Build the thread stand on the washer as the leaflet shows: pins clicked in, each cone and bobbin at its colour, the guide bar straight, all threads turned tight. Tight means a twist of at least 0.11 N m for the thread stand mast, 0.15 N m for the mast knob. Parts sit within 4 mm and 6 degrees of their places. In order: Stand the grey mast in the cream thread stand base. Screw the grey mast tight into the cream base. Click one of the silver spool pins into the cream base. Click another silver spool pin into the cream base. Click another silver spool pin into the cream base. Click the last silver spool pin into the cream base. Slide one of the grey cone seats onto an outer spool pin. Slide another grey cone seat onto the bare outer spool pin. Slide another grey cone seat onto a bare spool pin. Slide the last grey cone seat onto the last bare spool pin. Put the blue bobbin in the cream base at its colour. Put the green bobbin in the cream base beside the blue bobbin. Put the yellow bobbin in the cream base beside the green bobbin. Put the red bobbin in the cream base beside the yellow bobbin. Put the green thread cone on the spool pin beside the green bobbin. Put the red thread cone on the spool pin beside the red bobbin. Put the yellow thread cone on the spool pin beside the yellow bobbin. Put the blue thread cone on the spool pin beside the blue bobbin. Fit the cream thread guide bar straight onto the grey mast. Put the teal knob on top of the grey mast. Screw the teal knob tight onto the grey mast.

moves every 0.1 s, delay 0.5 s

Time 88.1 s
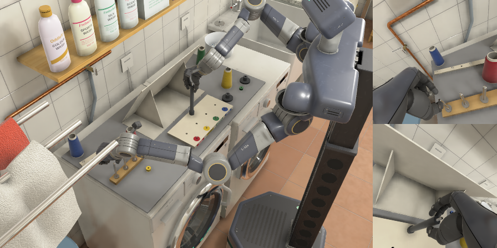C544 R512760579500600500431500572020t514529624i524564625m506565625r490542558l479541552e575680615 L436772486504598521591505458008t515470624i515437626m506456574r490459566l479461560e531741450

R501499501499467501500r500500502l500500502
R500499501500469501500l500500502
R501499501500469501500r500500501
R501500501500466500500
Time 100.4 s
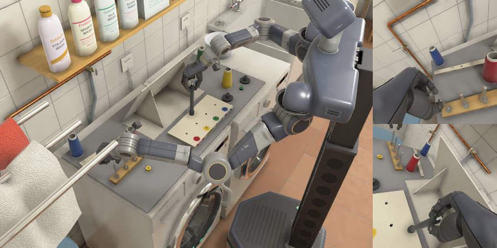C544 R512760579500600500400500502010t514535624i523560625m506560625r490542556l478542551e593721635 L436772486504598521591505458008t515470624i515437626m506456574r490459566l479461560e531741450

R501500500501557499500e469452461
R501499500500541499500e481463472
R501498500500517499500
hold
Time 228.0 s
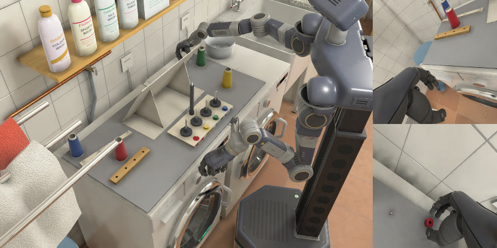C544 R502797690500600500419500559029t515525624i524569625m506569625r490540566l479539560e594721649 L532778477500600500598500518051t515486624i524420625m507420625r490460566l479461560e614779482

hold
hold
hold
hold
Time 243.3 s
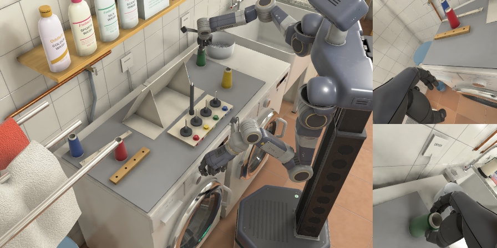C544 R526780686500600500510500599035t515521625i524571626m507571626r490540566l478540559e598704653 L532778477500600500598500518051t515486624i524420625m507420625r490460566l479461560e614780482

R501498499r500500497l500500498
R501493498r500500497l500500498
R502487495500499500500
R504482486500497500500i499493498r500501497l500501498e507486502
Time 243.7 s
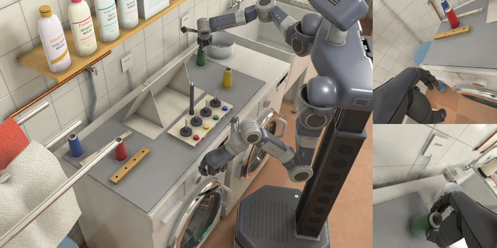C544 R526780686500600500510500599034t515523624i523572625m506572625r490540563l479540556e598704653 L532778477500600500598500518051t515486624i524420625m507420625r490460566l479461560e614780482

R506479474500495501500e511481503
R509475463500492500500e513478503
R511473454500490500500r500501499l500501499e513478502
R511473451500489500500
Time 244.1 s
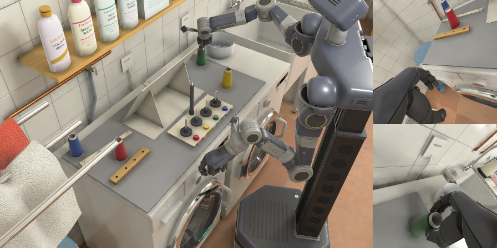C544 R526778686500600500510500600033t515523624i524571626m506571625r490540560l479540554e598703653 L532778477500600500598500518051t515486624i524420625m507420625r490460566l479461560e614780482

R510474450499488500500e511492502
R509475450499488499500t500514497r499501499e508503503
R509475451500488499500e504504502
R508477449500487500500e498504500
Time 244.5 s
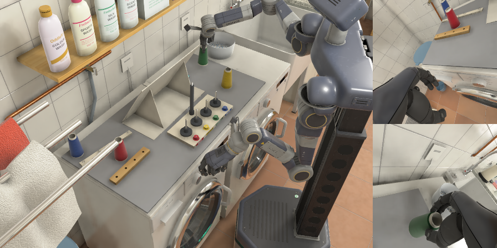C544 R529769673500600500500500600033t515523624i524571625m506571625r490541557l479541552e603695655 L532778477500600500598500518051t515486624i524420625m507420625r490460566l479461560e614780482

R506479448499486500500e494503499
R504482447499485500500e488504497
R502485446500485500500e481501494
R500489446500484500500e477502492
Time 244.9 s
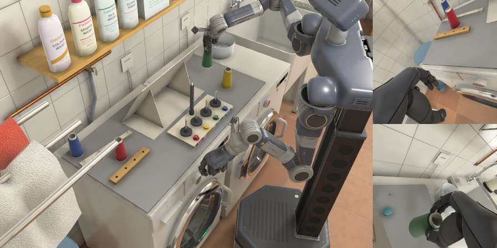C544 R533758652500600500482500598033t515523624i524571625m506571625r490542556l478542551e609691656 L532778477500600500598500518051t515486624i524420625m507420625r490460566l479461560e614780482

R498493446499484500500
R496497446499483499500
R494500447500483500500
R493503447500483500500e466501479
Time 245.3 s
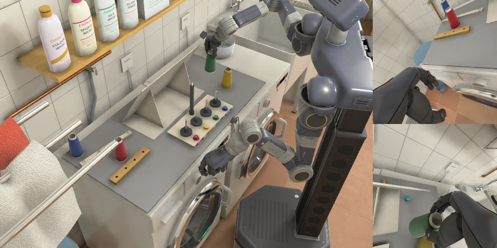C544 R535749629499600500461500592033t515523624i524571625m506571625r490542556l478542551e607692655 L532778477500600500598500518051t515486624i524420625m507420625r490460566l479461560e614780482

R492505450500484500500e468501478
R493505459499487500500e475502481
R495505470499490500500
R497503481500493500500t502515497r500501499l500500499
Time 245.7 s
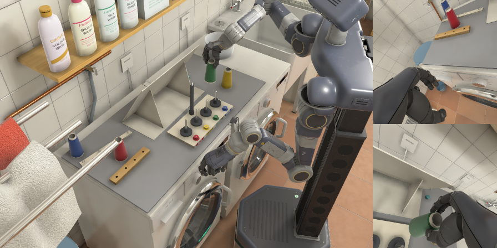C544 R534747605500600500439500579033t515523624i524571625m506571625r490542556l478542551e595693650 L532778477500600500598500518051t515486624i524420625m507420625r490460566l479461560e614780482

R498502488500496500500
R499501493499498501500
R500500495499498501500
R501500498500499500500
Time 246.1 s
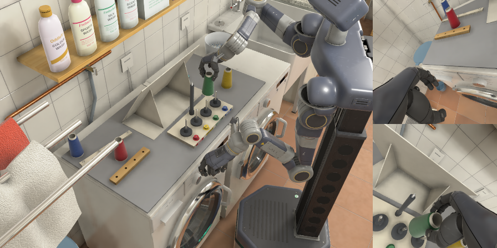C544 R530750585500600500423500564033t515523624i524571625m506571625r490542556l478542551e581694641 L532778477500600500598500518051t515486624i524420625m507420625r490460566l479461560e614780482

hold
R501499500
hold
hold
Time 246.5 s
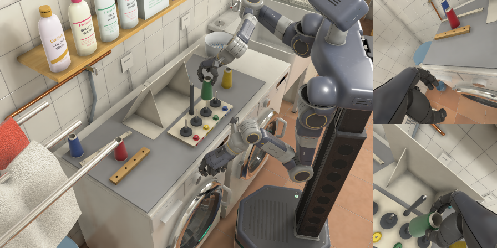C544 R529751580499600499419500559033t515523624i524571625m506571625r490543555l478542550e577695638 L532778477500600500598500518051t515486624i524420625m507420625r490460566l479461560e614779482

hold
hold
R501500501 L501500499
hold
hold
R502499500
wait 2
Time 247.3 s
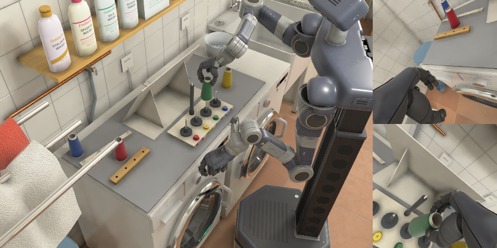C544 R529751580500600500419500559033t515523624i524571625m506571625r490543555l478542550e577695638 L532778477500600500598500518051t515486624i524420625m507420625r490460566l479461560e614779482

R501503499
R501508498
R501519498501500500500e496506497
R501528499e496512498
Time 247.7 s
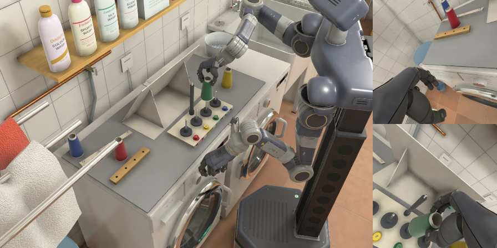C544 R529751580500600500419500559033t515523624i524571625m506571625r490543555l478542550e577695638 L532778477500600500598500518051t515486624i524420625m507420625r490460566l479461560e614779482

R501532500e497517499 L501499499
R502531500e497517497
R502524499e498512498 Le498501501
R501515499
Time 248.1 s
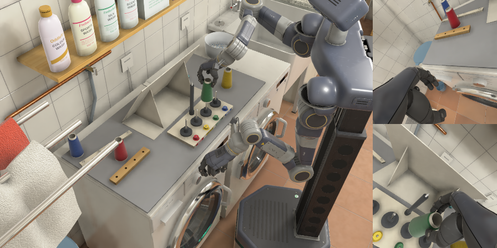C544 R529754580500600500419500559033t515523624i524571625m506571625r490543555l478542550e577696638 L532778477500600500598500518051t515486624i524420625m507420625r490460566l479461560e614779482

R501510500
R502508500
R501504500
hold
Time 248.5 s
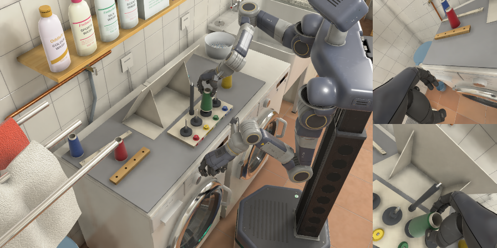C544 R529768580500600501419500559033t515523624i524571625m506571625r490543555l478542550e575702637 L532778477500600500598500518051t515486624i524420625m507420625r490460566l479461560e614780482

hold
R501500500500502500500t501511498i499494499m500495499
R501500500500503500500t500504500i500498500m500498500
Rt500499500i500501500m500501500
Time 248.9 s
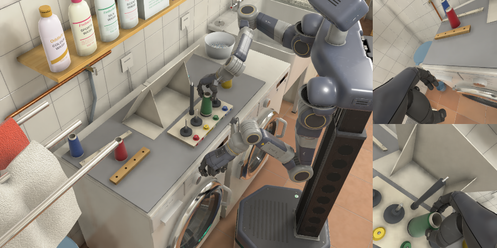C544 R529773580500600500419500559033t515523624i524571625m506571625r490543555l478542550e575706637 L532778477500600500598500518051t515486624i524420625m507420625r490460566l479461560e614780482

Rt500498500i500502500m500502500
Rt500497500i500503500m500503500
R501498500t500496500i500504500m500504500
R501490500t500494500i500506500m500506500r500498504l501499504
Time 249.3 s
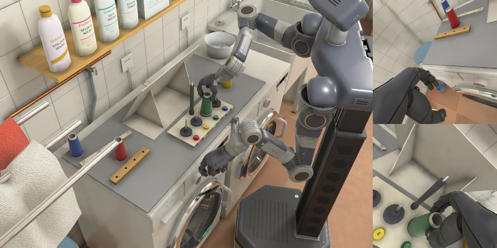C544 R529773580500600500420500560034t515523624i523572625m506571625r490543555l478542550e575706636 L532778477500600500598500518051t515486624i524420625m507420625r490460566l479461560e614780482

R501481500r500499503l500499503
R500477501r500498506l501498505e502485502
R498477504500499500500r500499504l500499503
R493478511500496500500
R488480518500494500500t500499500r500500502l500500502
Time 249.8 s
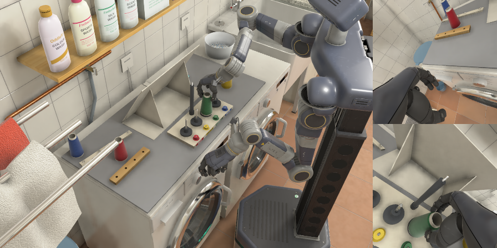C544 R529773580500600500421500561041t515519624i524575625m507575626r490543555l478542550e574706636 L532778477500600500598500518051t515486624i524420625m507420625r490460566l479461560e614780482

R487484520499493500500r500500502
R489489518499493500500r500500502l501500502
R492492513500495500500r500500502l501500502
R495495507r500500502
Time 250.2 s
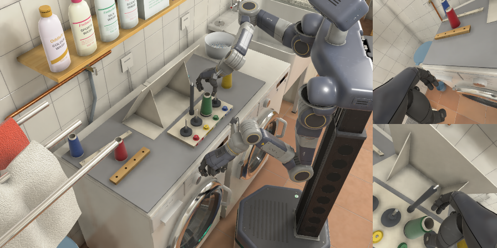C544 R528764580500600500420500560050t515515624i524580625m507579626r490540562l478539556e576701637 L532778477500600500598500518051t515486624i524420625m507420625r490460566l479461560e614779482

R498498503
hold
hold
hold
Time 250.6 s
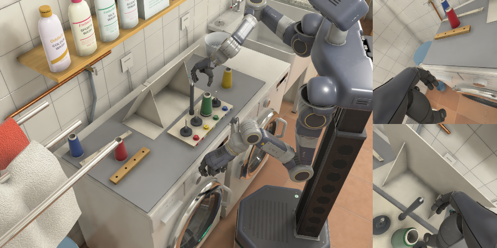C544 R523757589500600499415501552051t515514624i524580625m507580626r490540564l478539558e583698644 L532778477500600500598500518051t515486624i524420625m507420625r490460566l479461560e614779482

hold
hold
R501499499 B500503495
B500508485
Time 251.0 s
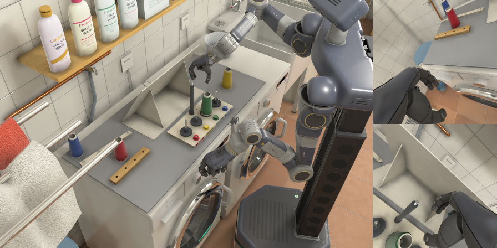C544 R521756591500600500414500551051t515514624i524580625m507580626r490540566l479539559e585697645 L532778477500600500598500518051t515486624i524420625m507420625r490460566l479461560e614779482

B501514475
B501519466
B501525456
B501529448
B502533441
B503536434
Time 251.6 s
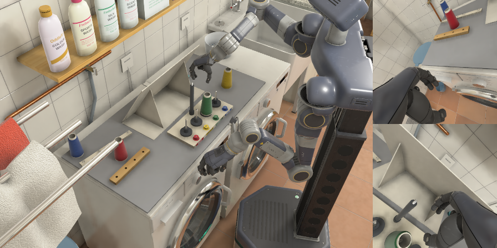C544 R522756592500600500415501552051t515514624i524580625m507580626r490540566l479539559e587697644 L531778478500600500599500516051t515486624i524420625m507420625r490460566l479461560e613779481

B503539429
B503541426
B503543423
B504543422
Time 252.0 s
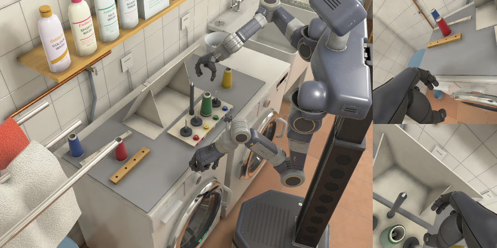C544 R529756596500600500422500563051t515514624i524580625m507580626r490540566l479539559e600697640 L522778482500600500600500503051t515486624i524420625m507420625r490460566l479461560e604779475

B504543423
B503542424
B503540427
B503538432
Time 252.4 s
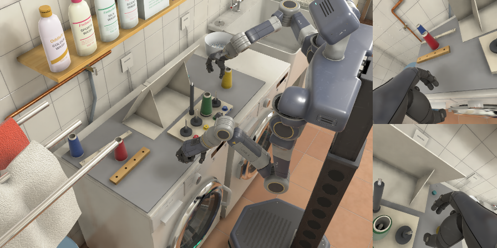C544 R541756602500600500438500578051t515514624i524580625m507580626r490540566l479539559e619697630 L510778492500600500598500481051t515486624i524420625m507420625r490460566l479461560e588779468

B502535437
B502531444
B502527452
B501522460
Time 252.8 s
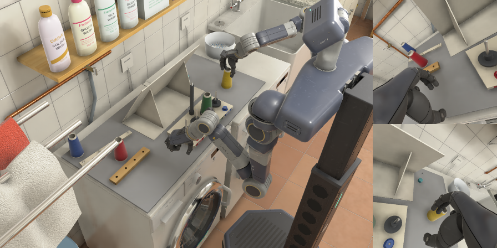C544 R555756605500600500458500591051t515514624i524580625m507580626r490540566l479539559e638697613 L499778506500600500591500458051t515486624i524420625m507420625r490460566l479461560e569779463

B500516469
B500511480
B500506490
hold
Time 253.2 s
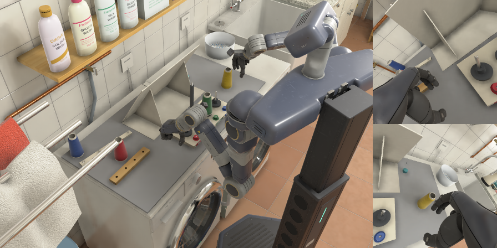C544 R567755605500600500477500597051t515514624i524580625m507580626r490540566l479539559e650697597 L492778519501600500581500441051t515486624i524420625m507420625r490460566l479461560e553779464

hold
L499498499
L486494497500499500500
L475491495
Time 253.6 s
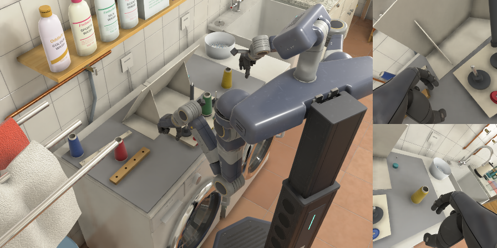C544 R573755604500600500487500599051t515514624i524580625m507580626r490540566l479539559e655697588 L490778526501600500575500433051t515486624i524420625m507420625r490460566l479461560e545779465

L482493496
L494498498
L500499499
hold
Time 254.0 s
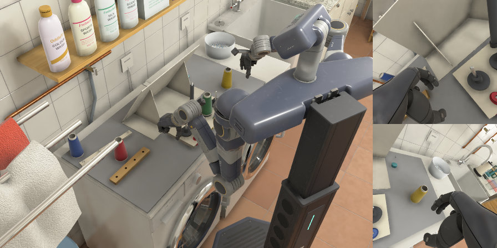C544 R574756605500600500487500599051t515514624i524580625m507580626r490540566l479539559e655697588 L490778526500600500574500433051t515486624i524420625m507420625r490460566l479461560e545779465

hold
hold
Le504500505
Le507499508
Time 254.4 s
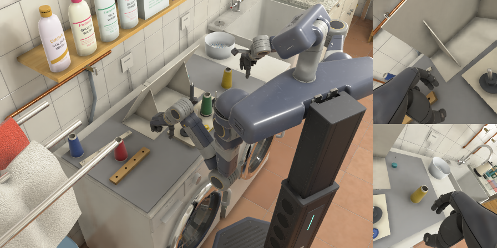C544 R573756605500600500487500599051t515514624i524580625m507580626r490540566l479539559e655697588 L483776525501600500575499434051t515486624i524420625m507420625r490460566l479461560e541779472

Le507499508
Le506499508
L500500499e506499509
Le508499511
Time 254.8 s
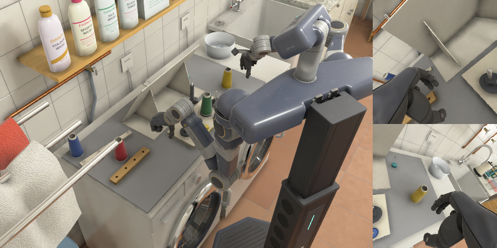C544 R574756604500600500487500599051t515514624i524580625m507580626r490540566l479539559e655697588 L483775525500600500575500434051t515486624i524420625m507420625r490460566l479461560e541779472

Le509498512
Le510497514
Le512496517
L500499499e514494520
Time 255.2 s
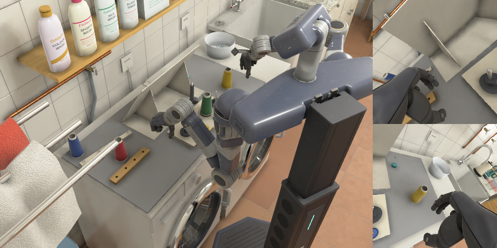C544 R574756604500600500487500599051t515514624i524580625m507580626r490540566l479539559e655697588 L483775525500600500575500434051t515486624i524420625m507420625r490460566l479461560e544779475

Le517492523
Le519490527
Le520487530
Le521483532
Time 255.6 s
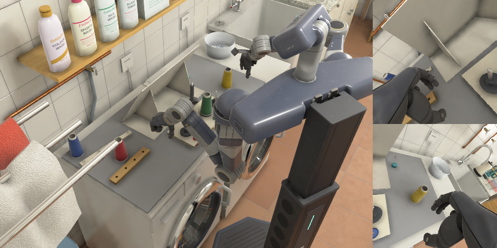C544 R574756604500600500487500599051t515514624i524580625m507580626r490540566l479539559e655697588 L483776525501600500575500434051t515486624i524420625m507420625r490460566l479461560e548778480

Le521480534
Le519476534
Le518473534
Le516470534
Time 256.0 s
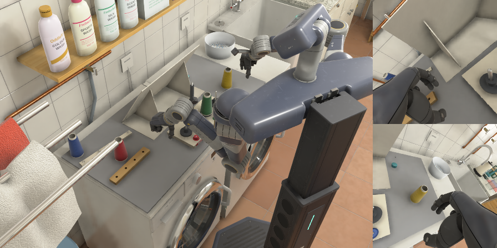C544 R574756604500600500487500599051t515514624i524580625m507580626r490540566l479539559e655697588 L483776525501600500575500434051t515486624i524420625m507420625r490460566l479461560e555775490

Le514467533
Le512464531
Le508461530
Le507459528
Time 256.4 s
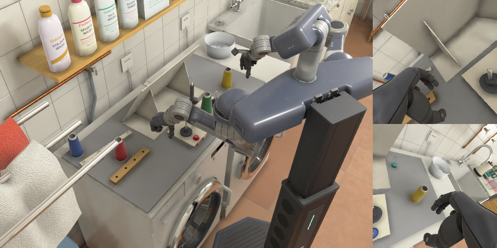C544 R574756604500600500487500599051t515514624i524580625m507580626r490540566l479539559e655697588 L483776525501600500575500434051t515486624i524420625m507420625r490460566l479461560e564766504

Le504458525
Le502450527
Le498453522
Le499470512
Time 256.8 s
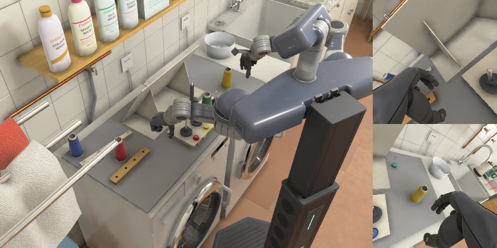C544 R574756605500600500487500599051t515514624i524580625m507580626r490540566l479539559e655697588 L483776525501600500575500434051t515486624i524420625m507420625r490460566l479461560e570751519

hold
Le500496502
hold
hold
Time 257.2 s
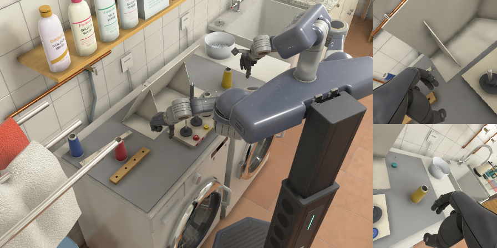C544 R574756604500600500487500599051t515514624i524580625m507580626r490540566l479539559e655697588 L483776525501600500575500434051t515486624i524420625m507420625r490460566l479461560e571732530

L476493496500498500500
L452486492500497500500
L442485490500497500500e434496515
L442488490500497501500e438493508
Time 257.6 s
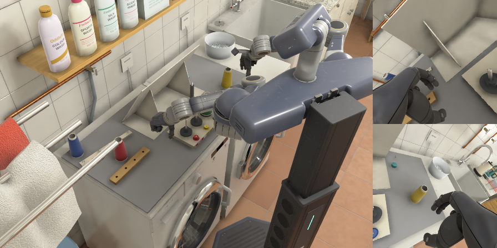C544 R574756604500600500487500599051t515514624i524580625m507580626r490540566l479539559e655697588 L483775525500600500575500434051t515486624i524420625m507420625r490460566l479461560e570724533

L443491489501497501500e441495502
L446495490501497501500e446497497
L455499491500497501500e457498494
L465503493500497501500e470500494
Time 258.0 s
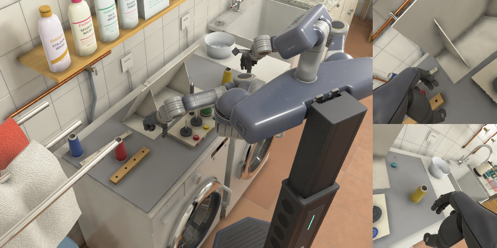C544 R574755605500600500487500599051t515514624i524580625m507580626r490540566l479539559e655697588 L473772524500600500577500436051t515486624i524420625m507420625r490460566l479461560e558725537

L477503496
L488502498500499501500
L495501499
hold
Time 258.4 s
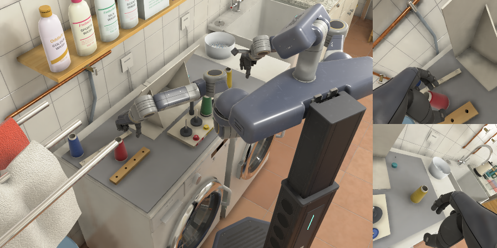C544 R574756604500600500487500599051t515514624i524580625m507580626r490540566l479539559e655697588 L447769520500600500579500439051t515486624i524420625m507420625r490460566l479461560e531722539

hold
hold
hold
hold
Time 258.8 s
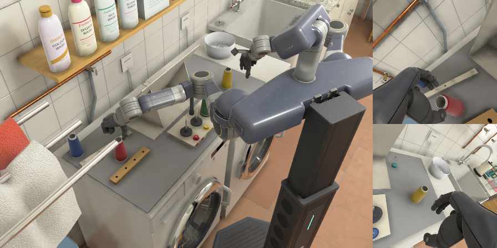C544 R573756604500600500487500599051t515514624i524580625m507580626r490540566l479539559e655697588 L436770518500600500581500441051t515486624i524420625m507420625r490460566l479461560e521722536

L501499500
hold
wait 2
L502500496501500500500
L503501493
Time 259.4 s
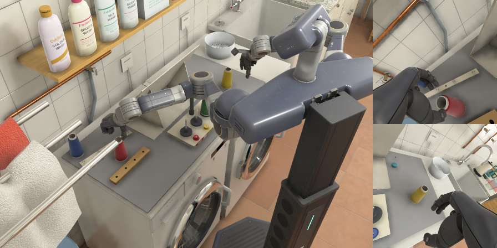C544 R574756604500600500487500599051t515514624i524580625m507580626r490540566l479539559e655697588 L435770518500600500581500441051t515486624i524420625m507420625r490460566l479461560e521722536

L502506494
L501510497
L501514498
L501516499
L500515500e502505499
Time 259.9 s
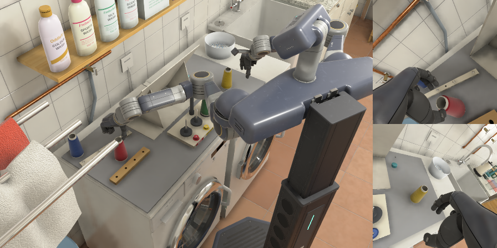C544 R574756604500600500487500599051t515514624i524580625m507580626r490540566l479539559e655697588 L436770518500600500581500441051t515486624i524420625m507420625r490460566l479461560e521722536

L500512499
L501506499
hold
hold
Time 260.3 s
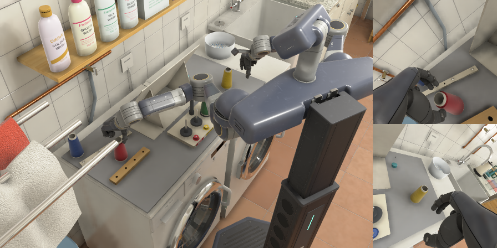C544 R574756604500600500487500599051t515514624i524580625m507580626r490540566l479539559e655697588 L436774516500600500581500441051t515486624i524420625m507420625r490460566l479461560e521725536

hold
R497503508500493500500 L500501498t500491500i500509500m500508500
R492507518500484500500 Lt500488500i500512500m500512500
R488511526500477500500 Lt500489500i500511500m500511500
